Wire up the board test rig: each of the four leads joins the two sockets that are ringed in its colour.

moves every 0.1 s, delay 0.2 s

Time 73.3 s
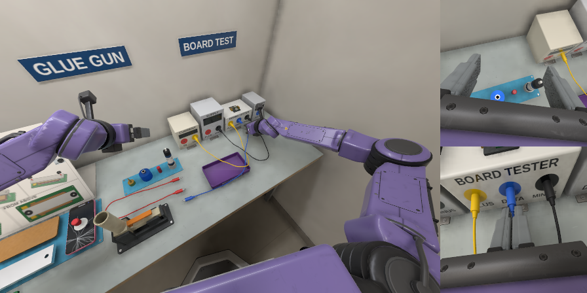C548 R531628406457556571586500552020e608572308 L428583341492567574599500511094e373558241 E487548

hold
R498500500
hold
R500500500
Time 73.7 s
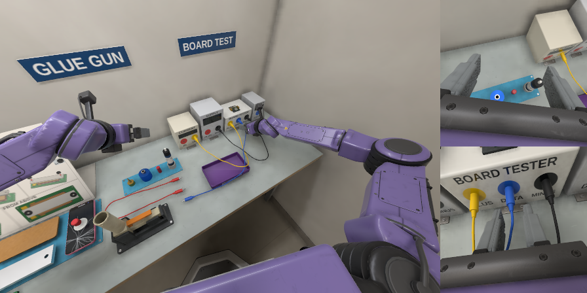C548 R530628406457556571586500552030e608572308 L427583341492567574599500511094e373558241 E487548

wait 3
R502491494500497500500
R504482487500494500500e512494489
R502473474499488499500e519491481
R497471461499483499500e523489475
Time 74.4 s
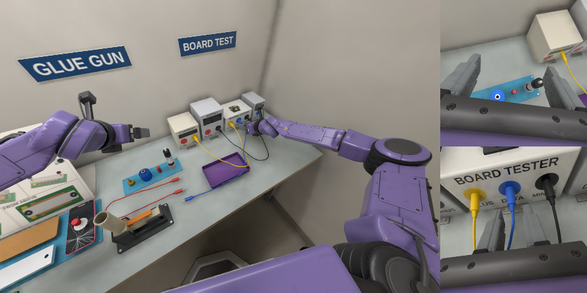C548 R531626405456556570585500553030e609571307 L427583340492567574599500511094e373558241 E487548

R485477451499478499500e520494478
R474487445499476499500e516496481
R466495442498475499500e510501488
R462500441498475499500
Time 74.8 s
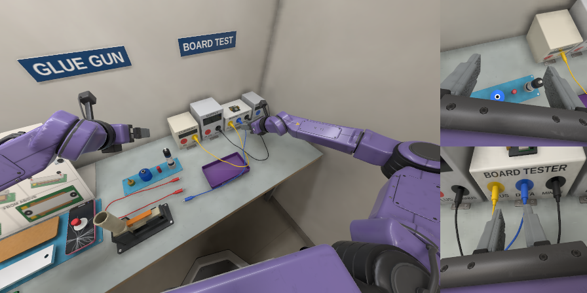C547 R529618394445558561574499567030e616568300 L427583341492567574599500511094e373558241 E487548

R461502440498475499500
R461503440499475499500
R461502440499475499500
R461502440499475499500
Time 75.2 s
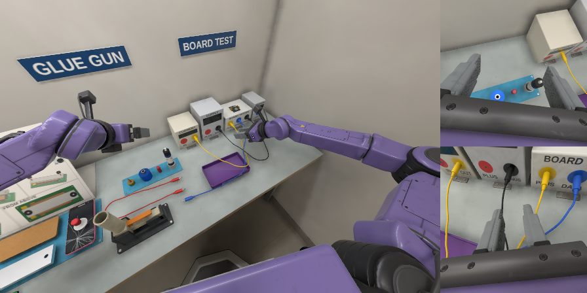C548 R518618375432559543553500585030e618569298 L427582341492567574599500511094e373558241 E487548

R461503439499475498500
R462503439499475498500
R462502439499475498500
R463502439499475499500
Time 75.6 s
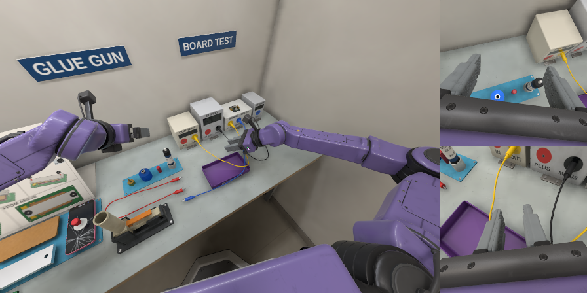C548 R506619356424561523529499596030e616569299 L427582341492567574599500511094e373558241 E487548

R464502439499475499500
R465502440500475499500
R465502440500475498500
R465503441500475498500
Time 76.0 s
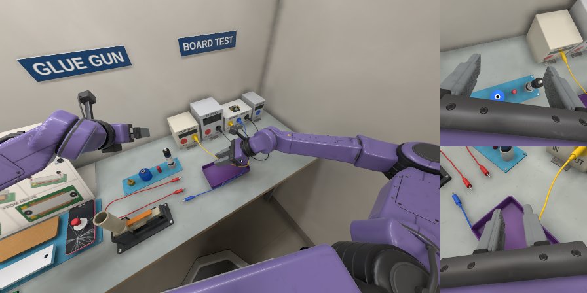C548 R494619337422562502502500600030e612569304 L427582341492567574599500511094e373558241 E487548

R468507445500476498500
R471511453500479499500
R479516466500483499500
R486518479500488500500
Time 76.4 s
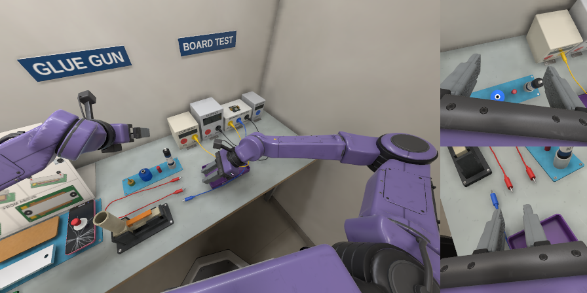C547 R484621318426564481475500597030e604568311 L428582341492567574599500511094e373558241 E487548

R493514490500493500500
hold
R499503499
hold
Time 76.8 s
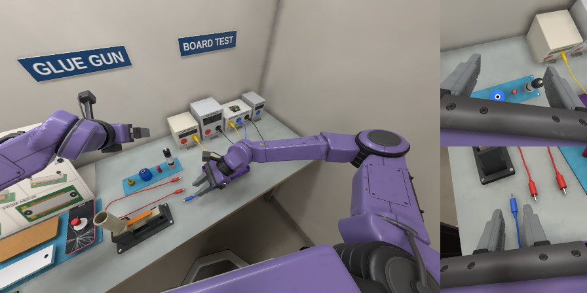C548 R479626311429564472463500593030e599571314 L428582341492567574599500511094e373558241 E487548

hold
hold
R494504498
R488508495500499500500
R482513493
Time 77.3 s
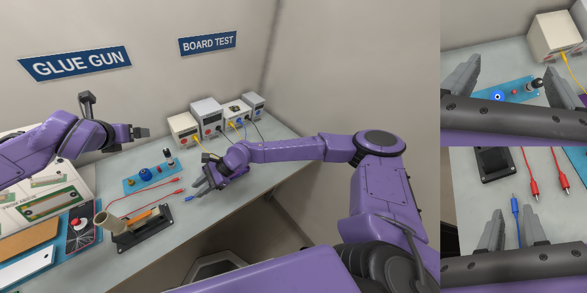C548 R479626311429564471462500593030e598571315 L427582341492567574599500511094e373558241 E487548

R481516493
R484517494
R489516495
R494511497
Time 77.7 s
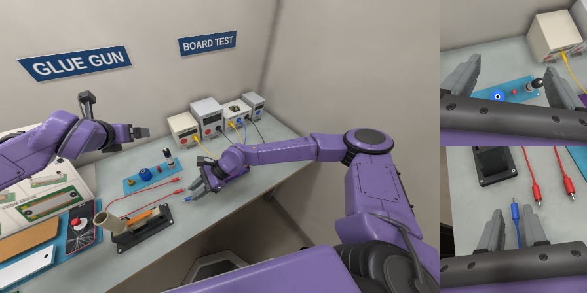C548 R474630309430565470461500592030e592572318 L428582341492567574599500511094e373558241 E487548

R497507499
hold
hold
hold
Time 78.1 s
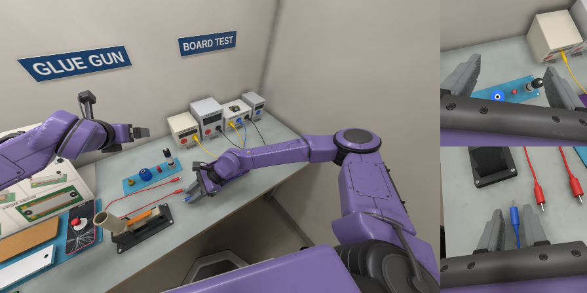C548 R471634308430565470461500592030e590574319 L427582341492567574599500511094e373558241 E487548

R500500500500500500470
hold
hold
hold
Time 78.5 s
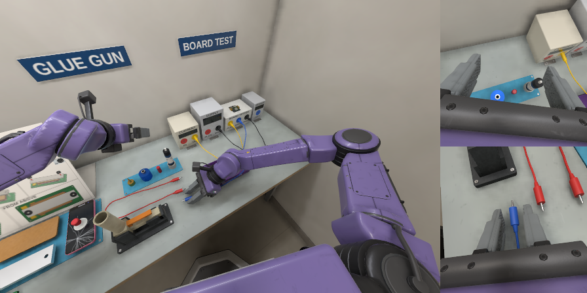C547 R471634308430564471461500592012e590574319 L427582341492567574599500511094e373558241 E487548

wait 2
R504491505500503500500
R509480511500506500500
R517468523500512500500
R526462534500516500500
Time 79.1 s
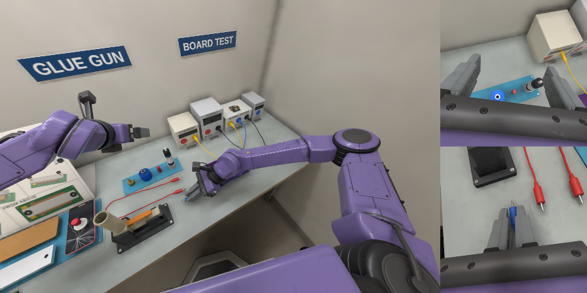C548 R472633309429565472463500593011e592572318 L428582341492567574599500511094e373558241 E487548

R535468545500519500500
R542478552500520500500
R547489557500520500500
R549495559500521500500
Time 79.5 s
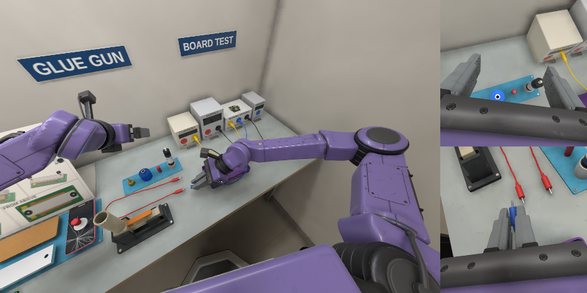C547 R480622320425565484479500598011e603568312 L427582341492567574599500511094e373558241 E487548

R550498559500521500500
R551499559500521500500
R551499559500520500500
R551499560500520499500
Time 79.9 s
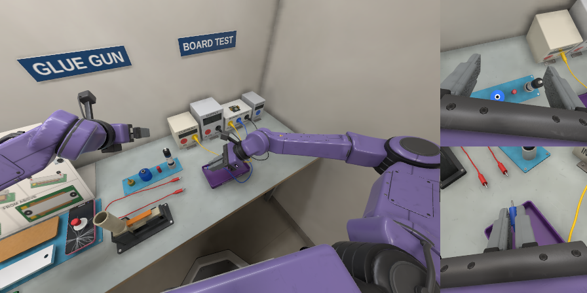C548 R495620339423564501502500600011e613569303 L427582341492567574599500511094e373558241 E487548

R551499559500520499500
R551499559500521499500
R552499559500521500500
R552499559500521500500
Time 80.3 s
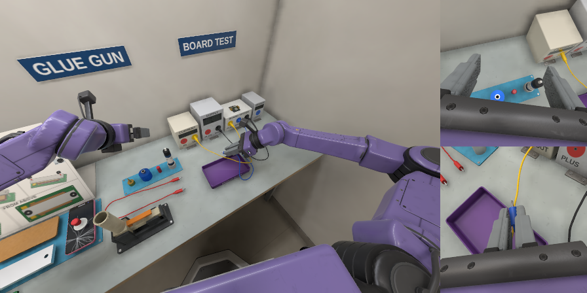C548 R511620358426565518524500597011e618569298 L427582341492567574599500511094e373558241 E487548

R553499559500520500500
R552500559500520499500
R552499559501521499500
R552499559501521500500
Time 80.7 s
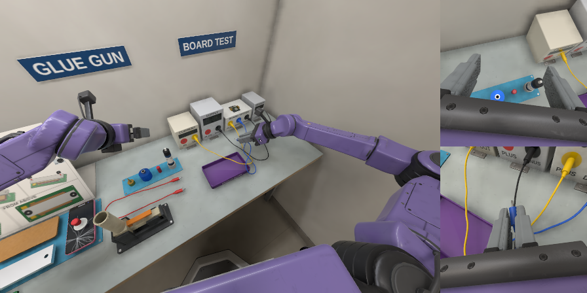C547 R527620377432565534545501589011e619570296 L427582341492567574599500511094e373558241 E487548

R553499559501521500500
R553499558500521500500
R552499557500520500500
R549500555500520499500
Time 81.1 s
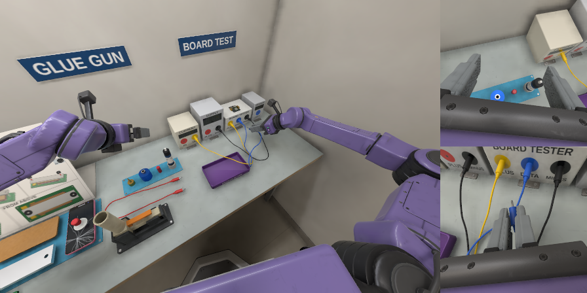C547 R544620396441565548564500577011e617569298 L427582341492567574599500511094e373558241 E487548

R540502552501518499500
R528506547501517499500
R513509539501514500500
R503511530500511500500
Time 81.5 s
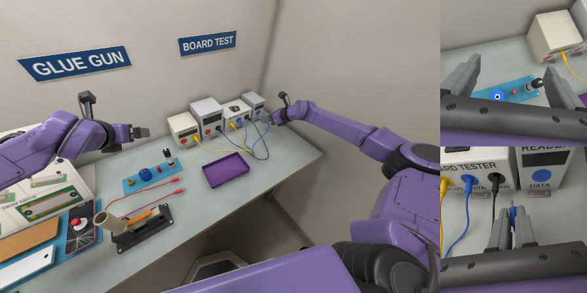C548 R559620414453565559578500562011e612569304 L427582341492567574599500511094e373558241 E487548

R498508519
R497505510
hold
hold
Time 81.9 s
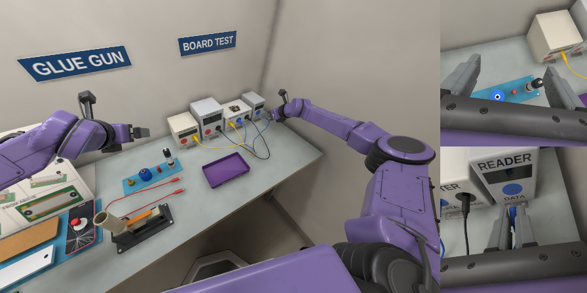C548 R560623423460565564585500553011e606570309 L428582340492567574599500511094e373558241 E487548

hold
R497500503
R496500507501501500500
R494500509
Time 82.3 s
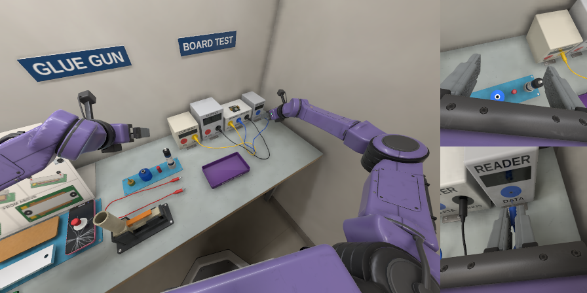C547 R560623424460565565585500552011e606570310 L427582341492567574599500511094e373558241 E487548

R494500510
R493500511
R492500511
R492500512
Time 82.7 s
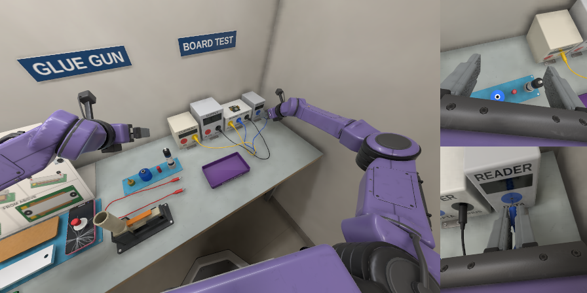C548 R558623427461564565586500552011e603571312 L427582341492567574599500511094e373558241 E487548

R491500512
R491500512
R491501513
R492501511 L499501502
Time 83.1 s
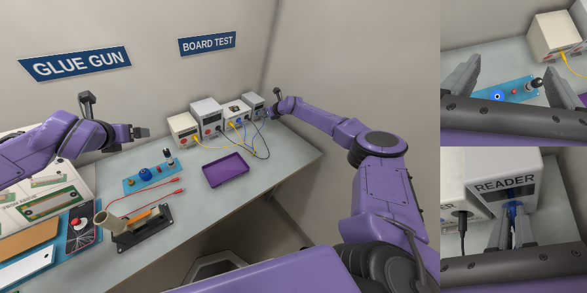C547 R556623430461565565586500552011e598571315 L427582341492567574599500511094e373558242 E487548

L498501502
R495500506
R498500503
R500500500
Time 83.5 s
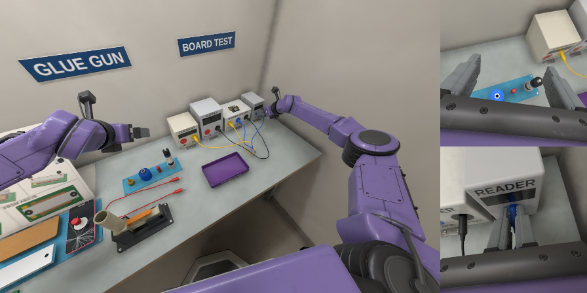C547 R555623431461566564586500552012e597572316 L427582341492566574599500511094e372558242 E487548

R501500498
R501500498
R501500498
L501500500
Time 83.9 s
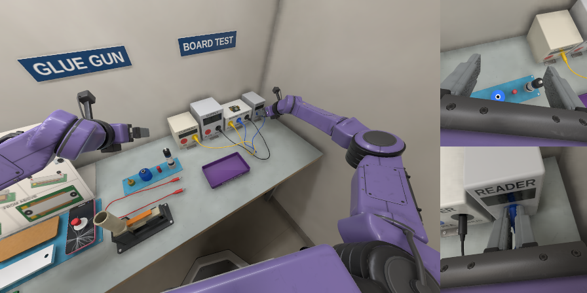C548 R556623430461565566586500551011e599571314 L427582341492567574599500511094e373558241 E487548

R501500498
L501500500
hold
R502499498499500500518
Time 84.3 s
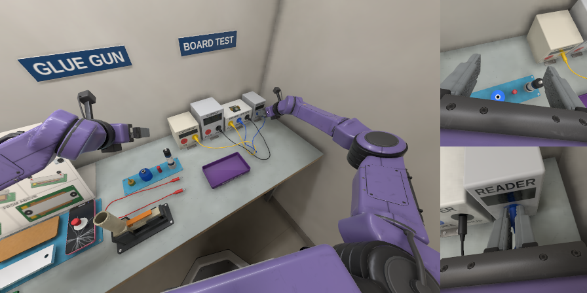C548 R557623430461564566586500551011e600571314 L428582341492567574599500511094e373558241 E487548

R501499499
hold
R499500501
hold
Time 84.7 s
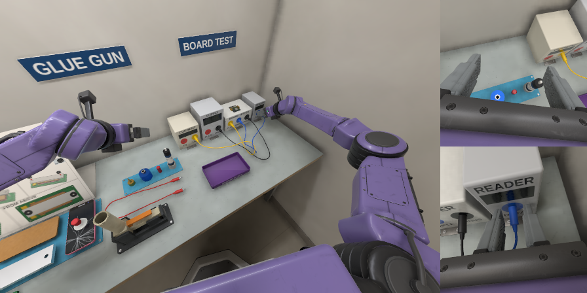C547 R557623430461565565586500551029e600571314 L427582341492567574599500511094e373558241 E487548

L499500500
hold
R500499500
hold
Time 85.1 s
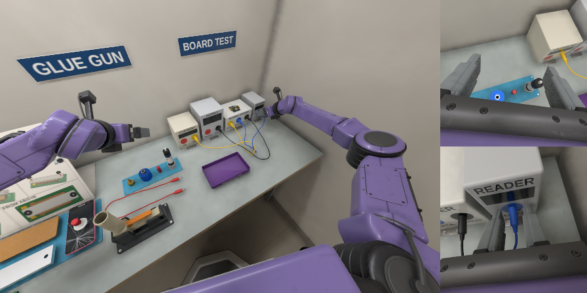C548 R557623430461565565586500552029e599571314 L427582341492567574599500511094e373558241 E487548

hold
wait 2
R503492495500499500500 L502504498500503500460
R505483488500498500500 L505508497499507500460
R509472476500496500500 L509515494498513500460
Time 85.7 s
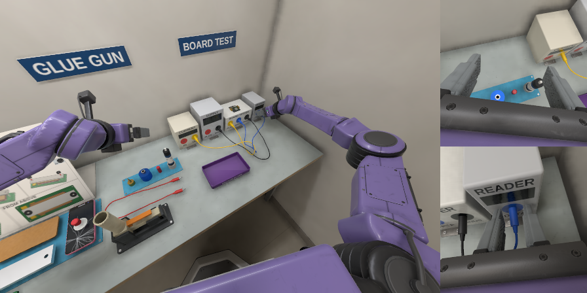C548 R557623430461565565586500552029e599571314 L427582341492567574599500511092e373558241 E487548

R510464464500494500500 L512519492497518500476
R510465451500493500500 L513523490496521500500
R507469443500493500500 L514525490496523500500
R504476441500493500500 L514526489496523500500
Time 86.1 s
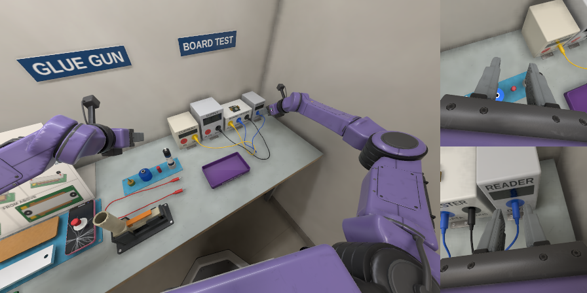C548 R559615422458565564583500555029e609567306 L430587339503568573600500496030e372562238 E487548

R502481444500494500500 L514526489497524501500
R501485454500495500500 L514526489497524501500
R501489465500496500500 L514526489497524501500
R500494478 L514526489496523501500
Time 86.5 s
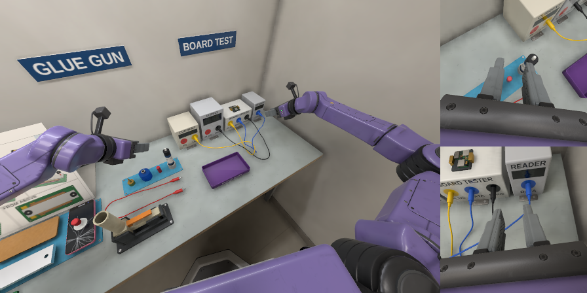C547 R561607405454564561580499560029e621567293 L435595336520572567596500471030e370565234 E487548

L513526489496523502500
L513526489496523502500
R500500499 L513526488497524502500
L513526488497524502500
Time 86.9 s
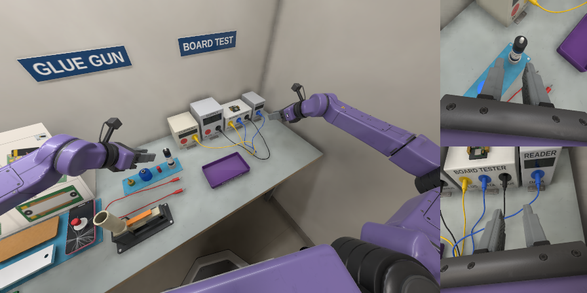C547 R562605397452564560578499563029e624568289 L439604332535575557585500447030e370567234 E487548

L513526488497523503500
L512526488498523503500
L512527488498523503500
L512528489498522503500
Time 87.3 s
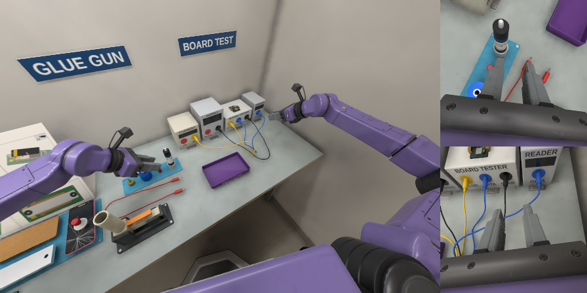C547 R562604397452564560578499563029e624568289 L443612329546578543569500427030e370569236 E487548

L511530491498521503500
L509529494498516502500
L507526497499512502500
L505517499
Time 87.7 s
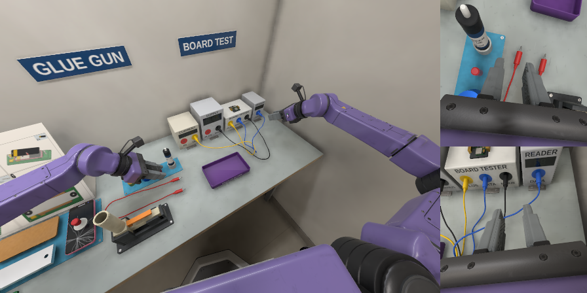C547 R562604397452564560578499563029e624568289 L447621325552580530549500413030e371570241 E487548

hold
hold
hold
hold
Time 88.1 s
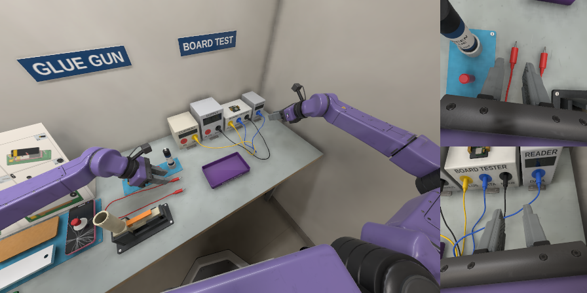C548 R562605397452564560578499563029e624568288 L449627325553581525542500409030e372571243 E487548

L505504502
L510509504
L514514506e504508514
L515516506e505508515
L512516505
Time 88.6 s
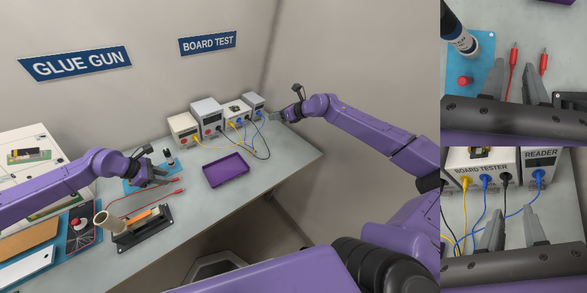C547 R562604397452564560578499563029e624568289 L450628326553581525542500409030e373572246 E487548

L509515504
L505511502
L502507501
hold
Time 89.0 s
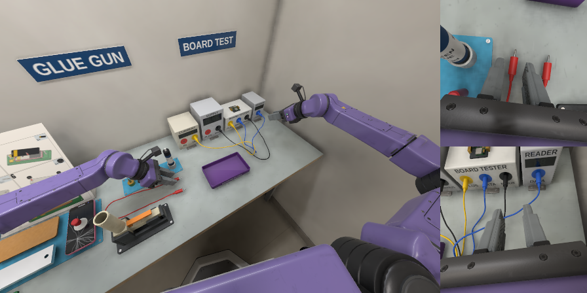C548 R562605397452564560578499563029e624568289 L454634327553581525542500409030e374574249 E487548

L500502500
hold
L500500500500500500470
L500500500
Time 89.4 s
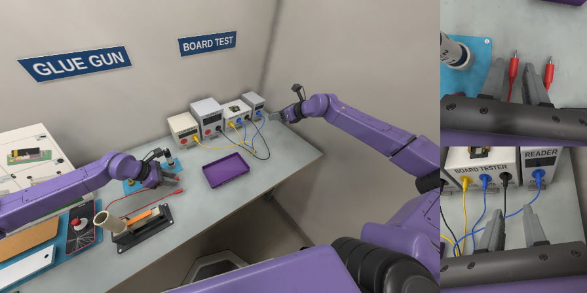C547 R562605397452564560578499563029e624568289 L454635328553581525542500409030e374574249 E487548

hold
hold
hold
hold
L501489502500497500500
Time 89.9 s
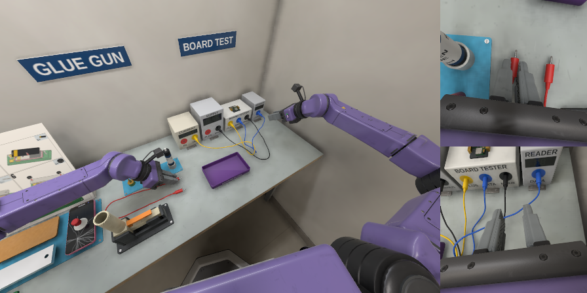C548 R562605397452564560578500563029e624568289 L454635328553581525542500409011e374574249 E487548

L502477504500494500500
L504465508500487500500
L505462510500482500500
L507469512500478500500
L509481511500476500500
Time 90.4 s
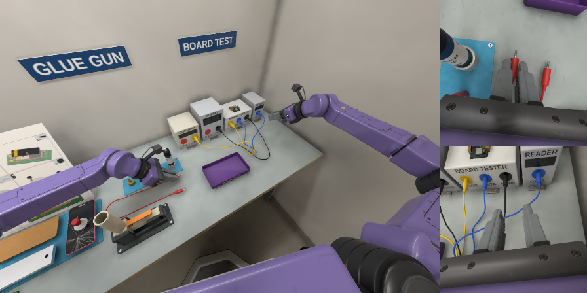C548 R562605397452564560578499563029e624568289 L455628329551581529550500413011e374571249 E487548

L509491511500475500500
L510496510500475500500
L509498510500475500500
L509499509500475499500
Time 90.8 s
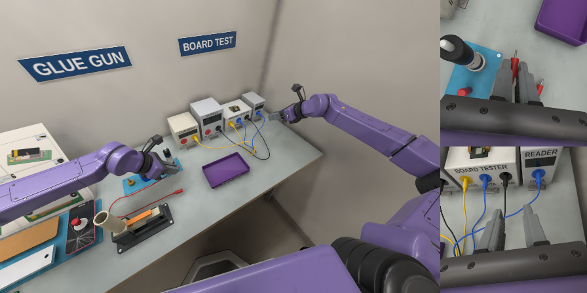C548 R562605397452564560578499563029e624568289 L458622333541581541570500429011e376568252 E487548

L509499509500475499500
L509499509501475500500
L509499508501474500500
L509499508501474500500
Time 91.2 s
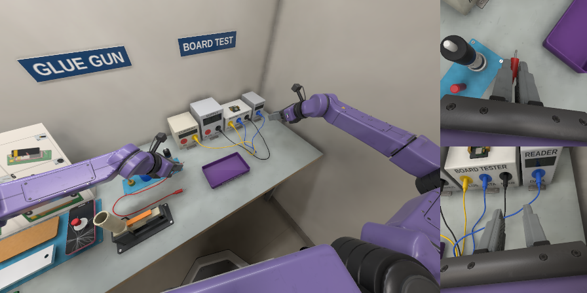C548 R562605397452564560578499563029e624568289 L460622336529581551587500451011e379566258 E487548

L508499508500474500500
L508499508500475500500
L508499508500475500500
L509499507500475500500
